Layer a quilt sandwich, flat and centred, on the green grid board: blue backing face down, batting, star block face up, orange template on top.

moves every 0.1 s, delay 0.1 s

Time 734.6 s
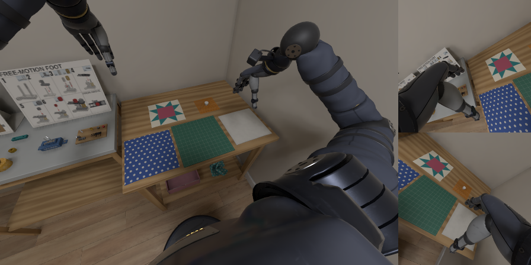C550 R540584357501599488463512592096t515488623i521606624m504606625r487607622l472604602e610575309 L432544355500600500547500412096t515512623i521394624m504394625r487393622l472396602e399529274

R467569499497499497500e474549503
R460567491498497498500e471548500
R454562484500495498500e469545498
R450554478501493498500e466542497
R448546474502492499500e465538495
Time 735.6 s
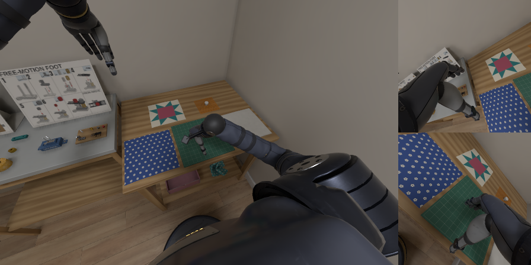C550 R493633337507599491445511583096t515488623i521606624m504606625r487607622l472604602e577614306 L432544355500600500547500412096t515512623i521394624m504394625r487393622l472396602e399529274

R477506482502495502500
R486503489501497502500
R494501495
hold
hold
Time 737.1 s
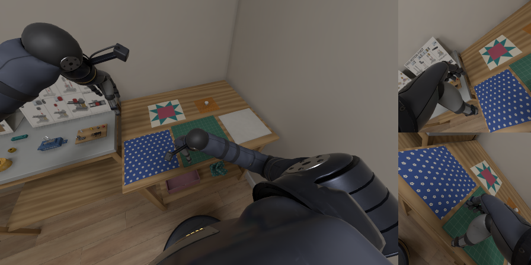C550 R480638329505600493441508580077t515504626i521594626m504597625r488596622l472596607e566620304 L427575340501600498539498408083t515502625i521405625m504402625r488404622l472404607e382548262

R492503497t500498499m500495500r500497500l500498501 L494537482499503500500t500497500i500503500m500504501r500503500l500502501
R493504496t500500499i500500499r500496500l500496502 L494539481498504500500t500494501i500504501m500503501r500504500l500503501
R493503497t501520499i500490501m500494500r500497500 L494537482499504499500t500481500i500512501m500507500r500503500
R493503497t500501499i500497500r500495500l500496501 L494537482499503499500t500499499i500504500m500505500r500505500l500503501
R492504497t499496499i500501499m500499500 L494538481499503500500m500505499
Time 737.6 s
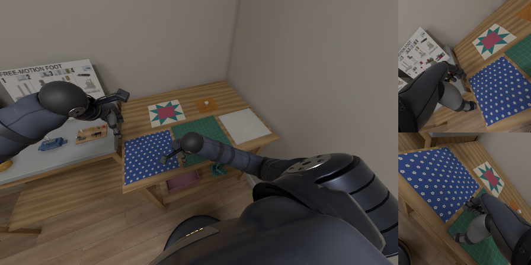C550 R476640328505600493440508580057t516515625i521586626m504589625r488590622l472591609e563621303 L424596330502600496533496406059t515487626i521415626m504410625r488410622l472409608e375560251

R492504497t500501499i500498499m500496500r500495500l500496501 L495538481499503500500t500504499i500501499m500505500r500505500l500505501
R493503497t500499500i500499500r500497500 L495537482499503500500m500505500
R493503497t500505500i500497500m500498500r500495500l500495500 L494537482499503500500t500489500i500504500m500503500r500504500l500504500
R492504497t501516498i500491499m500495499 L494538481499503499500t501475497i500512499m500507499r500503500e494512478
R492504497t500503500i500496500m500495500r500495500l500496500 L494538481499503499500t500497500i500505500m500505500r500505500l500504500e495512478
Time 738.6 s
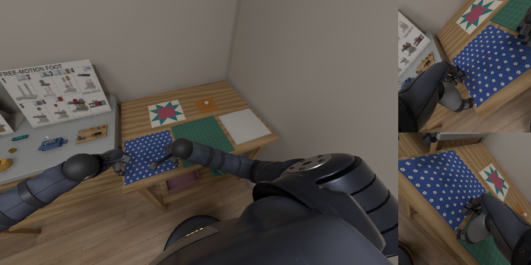C550 R468645325505600493440508580038t515524624i521575625m504579625r488576622l472578609e555623301 L418638310501600493521493403041t515479624i521425625m504420625r488423622l472421609e370577228

R495516498m500495500 L496540487499503500500t500490498i500507499m500505500l500502500
R497522499 L497537492t499504501i500499500m500503500
R499525499 L499531497i500499500m500504500e504511498
R500522500 L500523499e503507501
R501516501 L500515500
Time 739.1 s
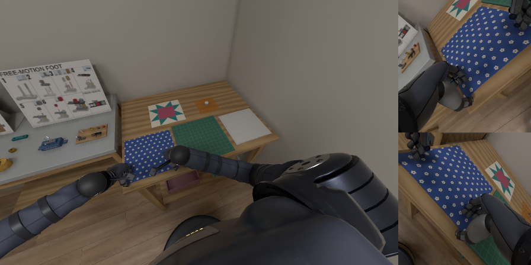C550 R466656324505600493440508580040t515519624i521574625m504574625r488575622l472577609e556625298 L417656306501600492519492402038t515479624i521426625m504426625r488425622l472423609e372584225

R501508500 L501508500
hold
Li500498501m500499500
R500502500
R501502499 L501502498m500498500
R502502494 L502502493m500499500
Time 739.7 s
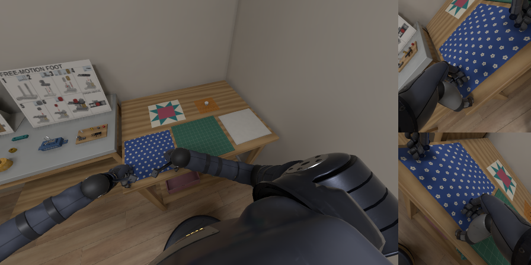C550 R466657324504600494440507580040t515519624i521574625m504574625r488575622l472577609e557625297 L417657306501600493519493402038t514480624i520427625m504426625r488425622l472423609e372584225

R505502488500499499500 L505502487i501498500
R508502480 L508502480499499499500i501499500
R510503476500499500500m499501500 L509503475500499500500i501500500
R510505476505500504500 L508505474506499502500
R509506479511500508500i500500501m500501501 L508506476513499503500i500502500
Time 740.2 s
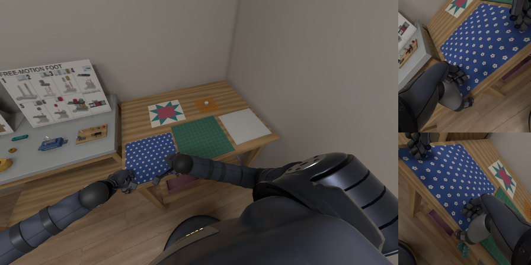C550 R469658316503600496439505579041t515519624i521574625m504575625r488575622l472577609e563627291 L420657298501600495520495402041t514480625i521423626m504425625r488425622l472423609e371586217

R509507481513499510500m500500501 L507507479516500503500i500503500
R507507484513499510500t500502500i500497500m500497500r500498500l500498500e528497480 L506507484517500504500t501499500i500505500m500503500r500502500l500502500
R505507489514500511500t500507499i500496499m500498499r500494500l500494500e524497482 L504507489517499504500t501496499i500502499m500501500r500504500l500504500
R503507494514500511500t500503500i500495499m500496500r500497500l501497500 L503506493517500503500t501488498i499505499m500503500r500504500l500504500
R502506496514500511500t500504500m500499500r500496500l501496500 L501506495517500503500t500498500i499502500m500501500r500504500l500504500e508510484
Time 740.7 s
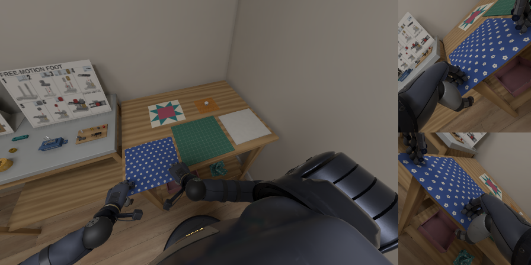C550 R472660310484596522441472576036t515523624i521573625m504575625r488571622l472573609e576626281 L423659291494596527520527406037t515478624i521426625m504425625r488428622l472426609e375592202

R501506497514500511500t501514497i500490498m501495499r500497500l500497500 L500505497518500504500t501490498i500507499m500504499e509511488
R500505499514500511500t500503500i500496500m500495500 L500504500518500504500t500501501i500502500m500503500r500502500l500503500
R500504500514500512500t500501501i500499501r500496500l500496500 L500503501518500504500t499499501i500504500m500504500r500504500l500504500
R500504501514500512500i500503501m500496501 L499503501518499504500m500504501
R499503501513500511500m500495500 L500502502517500503500i500503500m500504500
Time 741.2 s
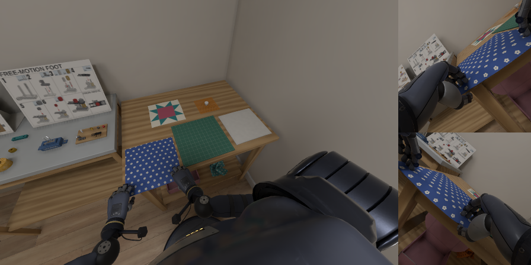C550 R471661310465581546450442565026t515528624i521568625m504569625r488566622l472568609e581625272 L423661291488582556516558420026t515472624i521431625m504430625r488433622l472431609e380599196

R499501500508500507500t501513497i500491498m500496499r500497500l500497500 L501501501511500502500i500503500m500505500
R499501500503500502500t503527490i500482495m500494497r500497500l500497500 Lt501494499i500502500m500501500r500502500l500502500
Rt503527489i500482495m501493497r500497500l500497500 L500500500501500500500t500499500m500502500r499500500l501500500
Rt501511496i500490498m500495499r500497500l500497500 Lt501495499i500501500r500504500l500504500
Rt499499501i499495500m500498501 Lt500503500r500499500l500499500
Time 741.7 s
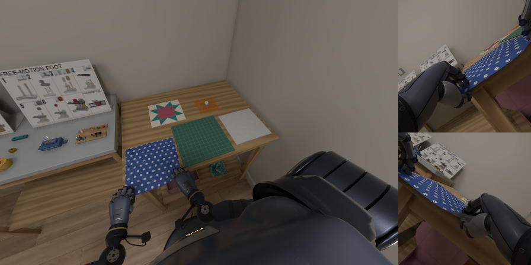C550 R470661310458573554455432558000t517548618i521560623m504563623r488562622l472564609e581625271 L423661292486573567515568429019t515469624i521435625m504434625r487435622l473433609e382601196

R501502500t499496503i499497500r500497500l500497500
Rt499495502r500497500l500497500
Rt499495502i500498500r500497500l500497500
Rt499495502i500499500m500499500
Rt500495502
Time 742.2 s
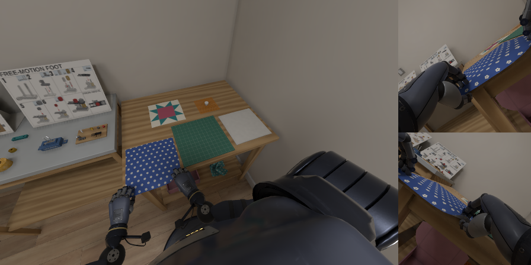C550 R470661310458573554455432558005t516541622i521559625m504562624r488558622l472559609e581625271 L423661292486573567515568429021t515471624i521435625m504435625r488435622l472432609e382601196

Rr500499500
Rt500497501r500498500l500499500
Ri501500500
Rt500498500
hold
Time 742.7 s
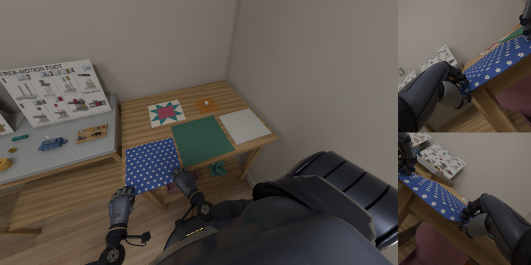C550 R470661310458573554455432558010t515536624i521560625m504562625r488558622l472558609e581625271 L423661292486573567515568429021t515472624i521435625m504435625r488435622l472432609e382601196

Rt500499500
hold
Rt500499501m500500501
R500502501i499500500 L500500501t500499500r500504500l500504500
R500500501t500499500i499501500r500500499l500502500 L500498502t500496499i500501500m500501500r500505500l500505500
R499499502t500505500i500497500m500495500r500493499l500494500 L499496503t501492498i500503499m500502499
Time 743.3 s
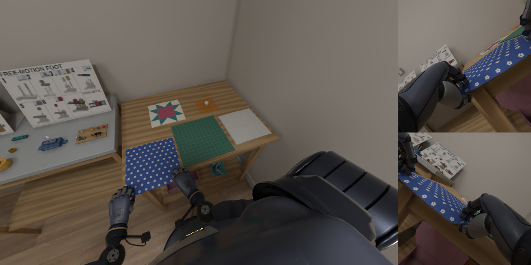C550 R470661310459573554455432558012t515534624i521560625m504562625r488557622l472558609e581625271 L423661292486573567515568429020t515470624i521436625m504435625r488438622l472436609e382601196

R499497502r500494500l500494500 L499495502t501490497i500505499m500503499r500502500l500502500
R499496502i500496500m500495500l501494500 L500495501
R499496501t500504500i500496500m500495500r500494499l501495500 L501496501t499503502i500501501m500503501r500505500l500505500
R499495501t500504500i500496500m500495500r500495499 L501496501t499504503i500501501m500503501l500506500
R500495500t500505500i500496500m500494500 L500496500i500502501m500503501r500505500l500506500
